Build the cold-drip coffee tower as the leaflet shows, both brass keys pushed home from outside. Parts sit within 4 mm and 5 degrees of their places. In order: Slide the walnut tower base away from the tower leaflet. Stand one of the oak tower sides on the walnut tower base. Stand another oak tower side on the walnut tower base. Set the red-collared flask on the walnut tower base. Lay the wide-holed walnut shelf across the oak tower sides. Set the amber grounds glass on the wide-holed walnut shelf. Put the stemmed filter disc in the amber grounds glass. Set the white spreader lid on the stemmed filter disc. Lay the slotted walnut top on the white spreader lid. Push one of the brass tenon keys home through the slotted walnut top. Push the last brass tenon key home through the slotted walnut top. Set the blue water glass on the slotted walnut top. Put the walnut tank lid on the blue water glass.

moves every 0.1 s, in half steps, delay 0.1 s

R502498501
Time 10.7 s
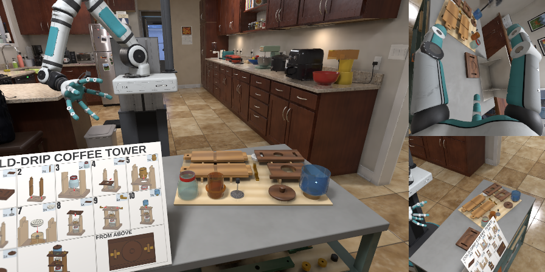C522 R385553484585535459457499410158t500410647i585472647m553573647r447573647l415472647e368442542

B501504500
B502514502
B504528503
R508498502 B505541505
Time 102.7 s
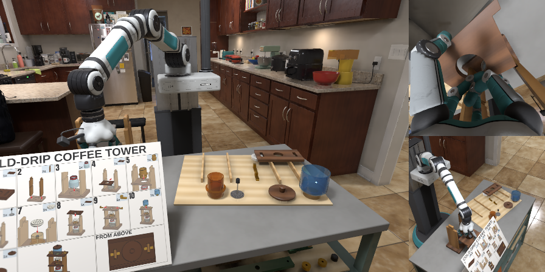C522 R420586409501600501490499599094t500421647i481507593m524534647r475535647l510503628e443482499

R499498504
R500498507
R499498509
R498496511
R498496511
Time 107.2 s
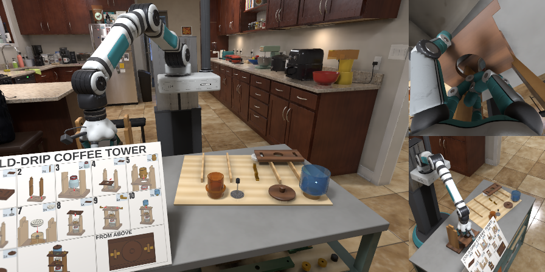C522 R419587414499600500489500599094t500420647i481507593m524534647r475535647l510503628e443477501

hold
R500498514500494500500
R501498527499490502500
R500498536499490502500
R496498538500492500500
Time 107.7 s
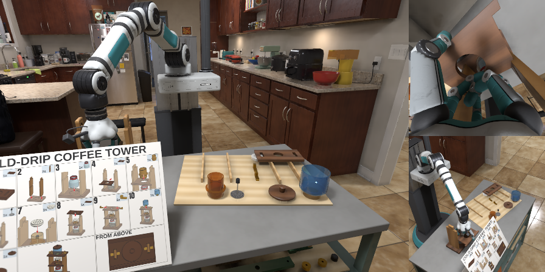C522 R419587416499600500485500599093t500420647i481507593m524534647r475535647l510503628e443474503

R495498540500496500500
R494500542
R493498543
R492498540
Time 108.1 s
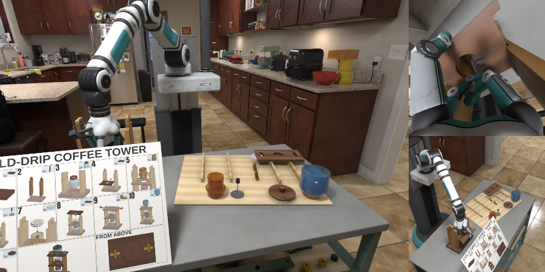C522 R418587424499600499482501598093t500420647i481507593m524534647r475535647l510503628e442468506

R493500532
R496498524
R498500521
R498500518
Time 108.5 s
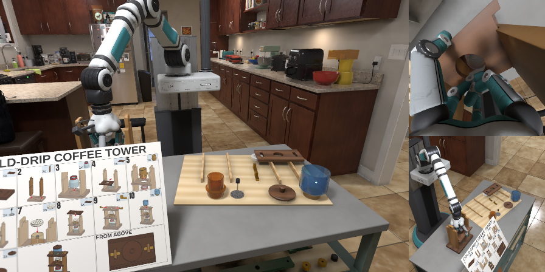C522 R417587431499600499482500598093t500420647i481507593m524534647r475534647l510503628e442464510

R498498513
hold
hold
hold
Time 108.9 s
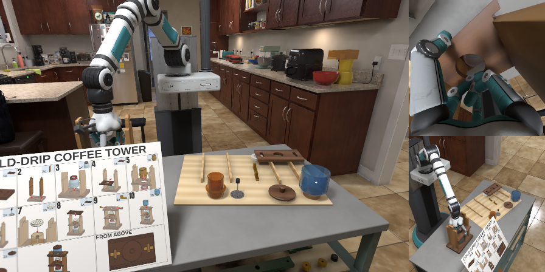C522 R416587433499600499482500598093t500420647i481507593m524534647r475534647l510503628e442462511

Rt500494500m506508500r494508500
Rt500495500
Rt500494499m506508500r494508500
Rt500492498m502503500r498503500
Rt500493498m500499500r501499500
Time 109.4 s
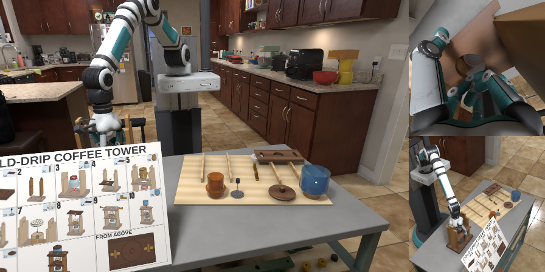C522 R416587433499600499482500598110t500414647i481507593m530541647r469542647l510503628e442462511

Rt500494499m499498500
Rt500499500r502498500
Rm499499500
Rt500502501
hold
Rt500501500
Rt500501500
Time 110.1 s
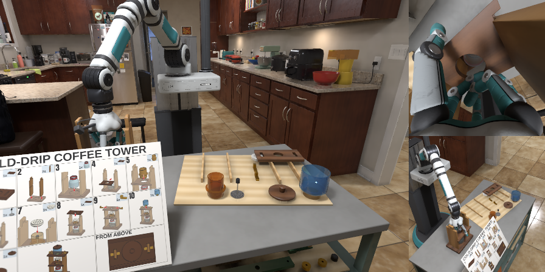C522 R416587433499600499482500598110t500409646i481507593m529540647r471540647l510503628e442462511

hold
R501484503
R501464503
R499444502
R499428502
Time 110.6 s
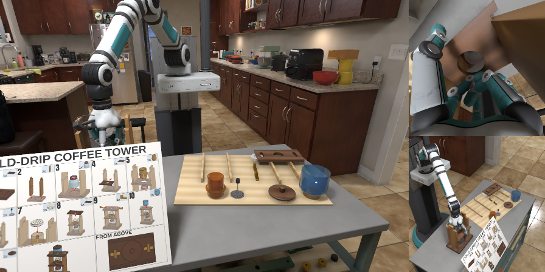C522 R416583433499600499482500598110t500410646i481507593m529540647r471540647l510503628e442461512

R501414503
R502404501500498500500
R502410501496488502500
R504422501491478503500
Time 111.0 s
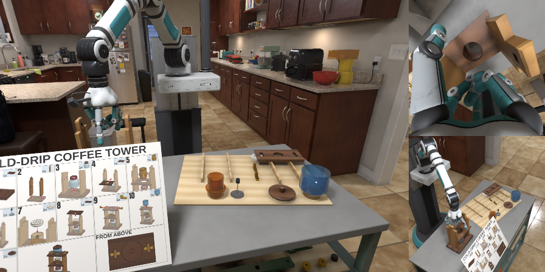C522 R416564433498600499480501598110t500410646i481507593m529540647r471540647l510503628e444453518

R507444500483472508500
R510464499476468510500
R513476499470466516500
R517476497466464518500
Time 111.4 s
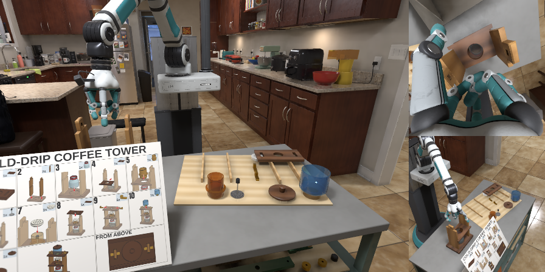C522 R418554432494598484459513591110t500410646i481507593m529540647r471540647l510503628e447444527

R519476493465462520500
R519478493466462523500
R521478490466460525500
R525476488469460528500
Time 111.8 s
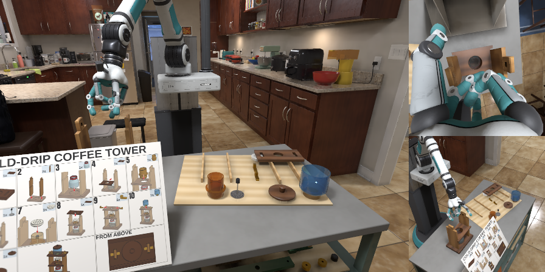C522 R422549430487589457433524570110t500410646i481507593m529540647r471540647l510503628e452437537

R529474486475458529500
R530474484482456531500
R535474480492454530500
R539476478500454532500
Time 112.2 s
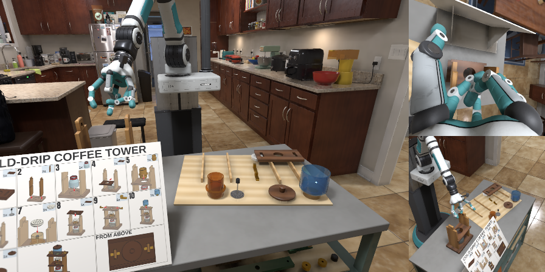C522 R428544425486578439410516541110t500410646i481507593m529540647r471540647l510503628e455434543

R542476477503454531500
R547478481505452532500
R551482481506452531500
R554488481504452529500
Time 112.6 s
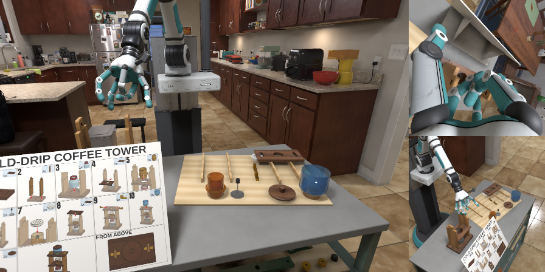C522 R438539420489576436401493508110t500410646i481507593m529540647r471540647l510503628e457433543

R557498483504452529500
R563504485503452531500
R568512488502452530500
R572520490502452530500
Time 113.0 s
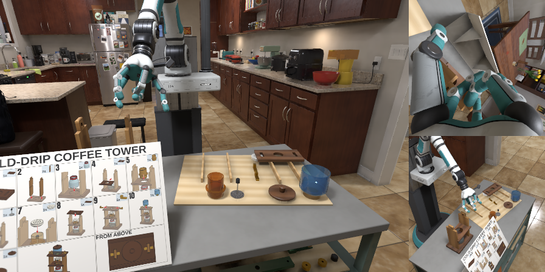C522 R451539416494576436408471473110t500410646i481507593m529540647r471540647l510503628e460434541

R576532491502450530500
R581542494503450528500
R583552498508452524500
R584558501515452524500
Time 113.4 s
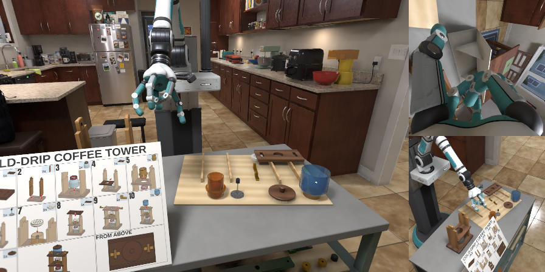C522 R468547414501577437432454442110t500410646i481507593m529540647r471540647l510503628e464437536

R583566503523454523500
R580570506529456522500
R578572506534458518500
R572574508537460517500
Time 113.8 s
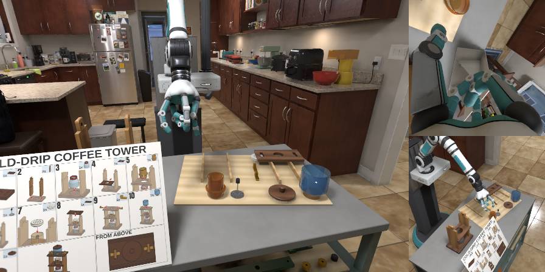C522 R485562415506588453464458417110t500410646i481507593m529540647r471540647l510503628e470443526

R568576510538462516500
R565578510539462514500
R563578511539462514500
R555576511535462512500
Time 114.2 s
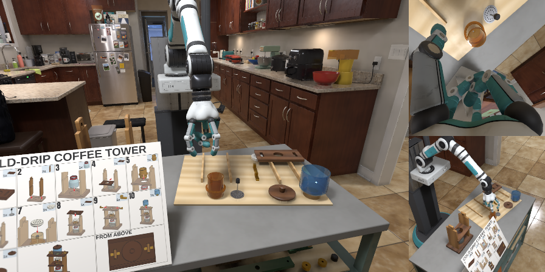C522 R500579418504598481494482402110t500410646i481507593m529540647r471540647l510503628e478457513

R539558510526468508500
R522538507517474504500
R509518504506484502500
R502508504503492499500
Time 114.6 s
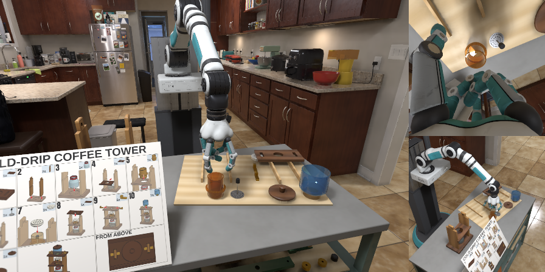C522 R508591420500600499517499401110t500410646i481507593m529540647r471540647l510503628e484473504

R499500502
R497498501500500500500
R497498501
hold
hold
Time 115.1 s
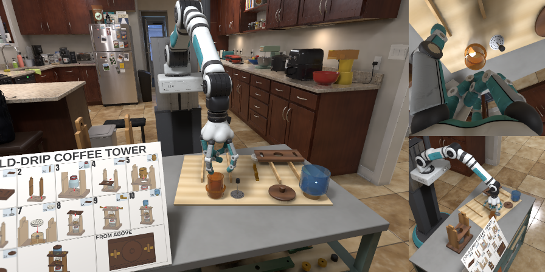C522 R508592420500600500519500402110t500410646i481507593m529540647r471540647l510503628e485474503

hold
R496498502
R494498501
hold
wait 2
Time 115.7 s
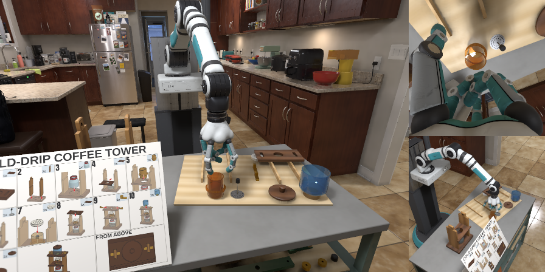C522 R508592420500600500519500402110t500410646i481507593m529540647r471540647l510503628e485474503

Rt500510502m499498500r501498500
Rt500522506
Rt500522505
Rt500518502
Rt500511500
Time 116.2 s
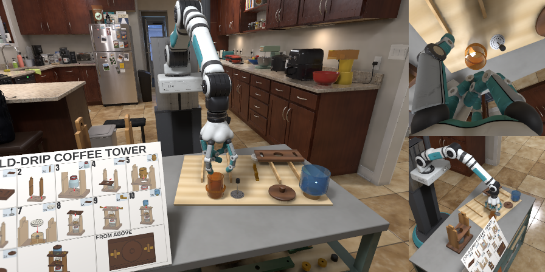C522 R508592420500600500519500402095t500429651i481507593m528538647r472539647l510503628e485474503

Rt500509499
Rt500509498
Rt500508498
Rt500508497
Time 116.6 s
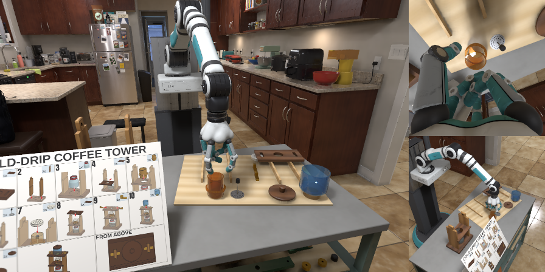C522 R508592420500600500519500402085t500443651i481507593m528538647r472538647l510503628e485474503

Rt500507497
hold
hold
R496520502
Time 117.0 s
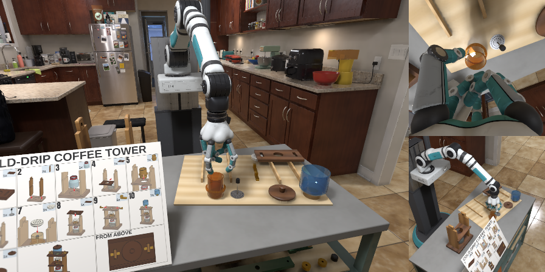C522 R508592420500600500519500402079t500453647i481507593m528538647r472538647l510503628e485474503

R496542502
R496550502
R496546502
R496542502
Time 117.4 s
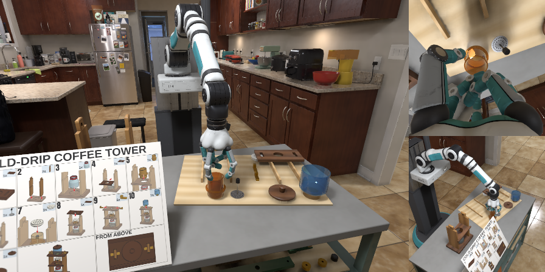C522 R508599420500600500519500402078t500453647i481507593m528538647r472538647l510503628e485479501

R496536502
R497520501
hold
hold
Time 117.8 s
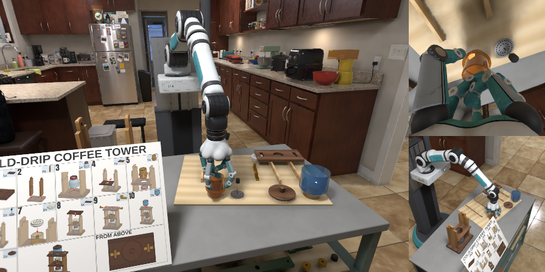C522 R507607420500600500519500402078t500453647i481507593m528538647r472538647l510503628e485483499

hold
Rt500514500m495493500r505493500
hold
Rm495493500r505493500
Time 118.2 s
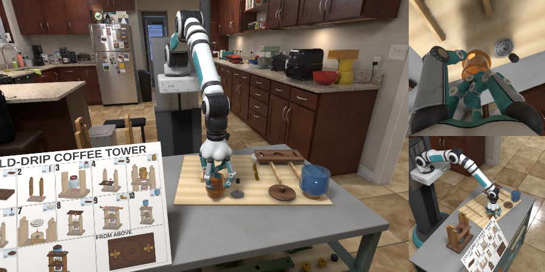C522 R507607420500600500519500402068t500461647i481507593m526535647r474535647l510503628e485483499

Rm494493500r505493500
Rt500503500m496495500
Rt500504499
Rt500505498m498497499r503495499
Rt500506497m497496499r505493498
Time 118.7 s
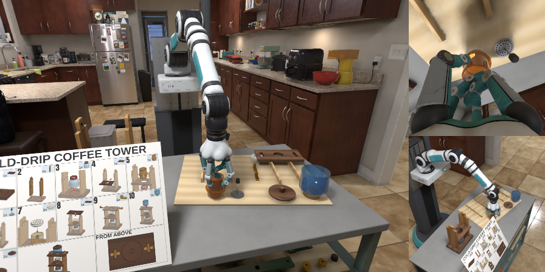C522 R507607420500600500519500402053t500467647i481507593m521528647r479529648l510503628e485483499

Rt500507496m496494498r506491497
Rt500508495m495493497r507490495
Rm494493497r507490496
Rt500510496m493493496r508490495
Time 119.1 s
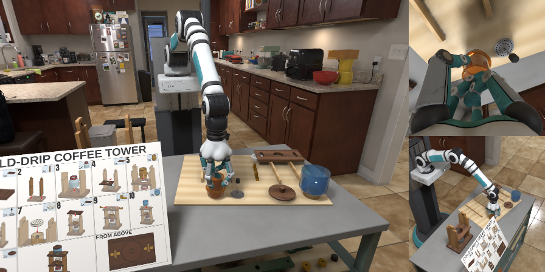C522 R507607420500600500519500402051t500467645i481507593m520527647r480527647l510503628e485483499

hold
R499492502
R499486502
R499478502
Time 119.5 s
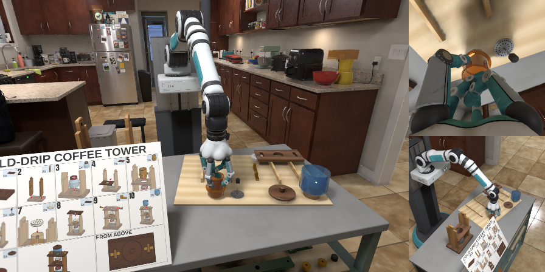C522 R508606420500600500519500402050t500467646i481507593m520526646r480527647l510503628e485483499

R497470501
R497466501
R496470502
R499480502
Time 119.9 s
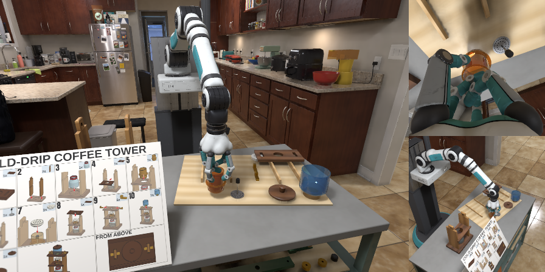C522 R508601420500600500519500402050t500467646i481507593m520526646r480527647l510503628e485480500

hold
hold
R496498502
R494494501
R479482498
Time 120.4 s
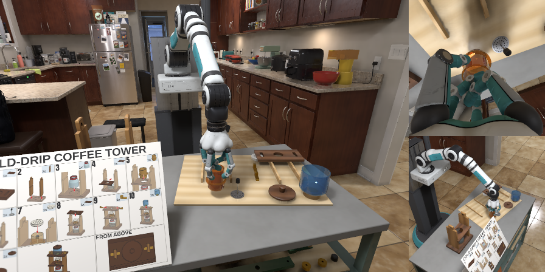C522 R508599420500600500519500402050t500467646i481507593m520526646r480527647l510503628e485478501

R461466493
R438452488
R424444485
R414440481
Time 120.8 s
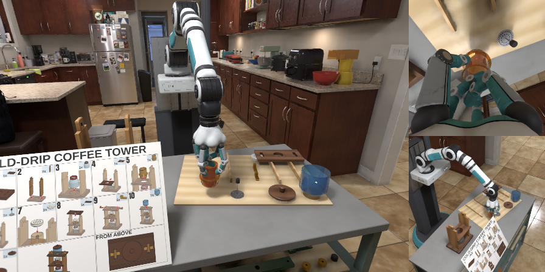C522 R500593418500600500519500402050t500467646i481507593m520526646r480527647l510503628e481475502

R412440480
R412442480
R412444480
R410444480
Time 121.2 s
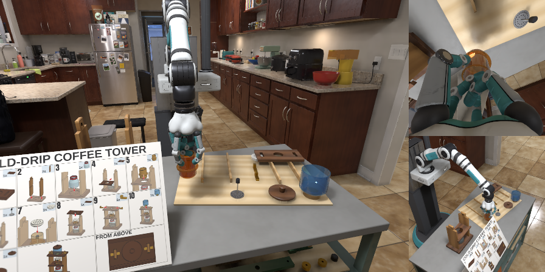C522 R482581414500600500519500402050t500467646i481507593m520526646r480527647l510503628e472470503

R410444480499500502500
R411446478
R409446477
R407450481
